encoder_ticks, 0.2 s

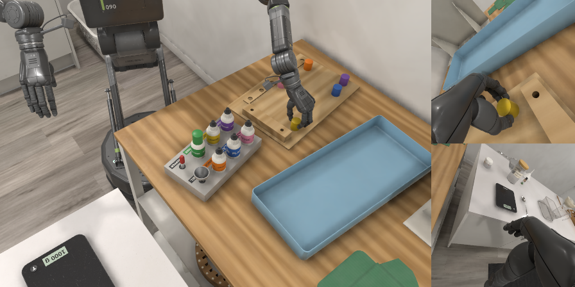R joints 120 51 -105 106 -102 71 -123, 518 -220 317, 0 0 -100, 100 0 0, 96, tips 15 -12 123, 21 106 124, 4 106 125, -13 107 122, -28 104 102. L joints 72 71 -93 81 52 -45 61, 513 538 43, 0 0 -100, -86 -52 0, 28, tips 15 -25 124, 24 -67 126, 6 -67 125, -10 -40 66, -21 -39 59. Torso joints 312. Base. Camera 1396 43 1081, -62 14 -77, 22 98 0
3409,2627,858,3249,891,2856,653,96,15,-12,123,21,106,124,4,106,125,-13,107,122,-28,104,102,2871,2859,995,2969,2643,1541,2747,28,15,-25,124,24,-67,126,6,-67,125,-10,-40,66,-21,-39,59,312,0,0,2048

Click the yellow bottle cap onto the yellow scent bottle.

3409,2627,859,3249,891,2856,653,96,15,-12,123,21,106,124,4,106,125,-13,107,122,-28,104,102,2873,2859,997,2970,2644,1538,2746,12,16,-34,122,23,-61,125,7,-61,124,-10,-40,63,-20,-40,56,312,0,0,2048
